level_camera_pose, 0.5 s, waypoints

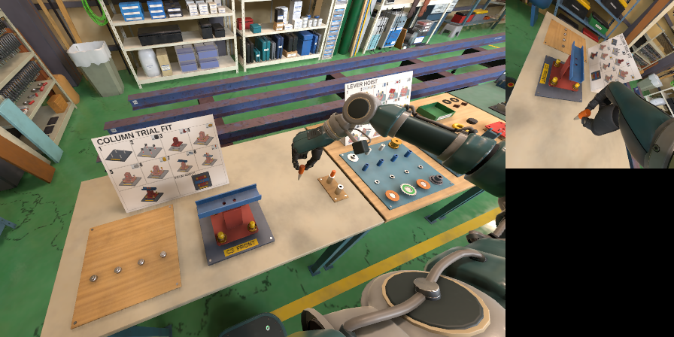R 147 446 391, 0 100 1, -100 0 9, 3, tips 15 33 124, 16 57 126, 7 45 63, -10 42 57, -22 42 51. Base. Head -20 49. Camera 1558, 0 76 65, 100 0 0
R537612348500600501400500509003t500500500i500500500m500500500r500500500l500500500 B500500500 E500500

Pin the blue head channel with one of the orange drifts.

R494597334499600501400499494000t502516495i503483493r500499501l501499500
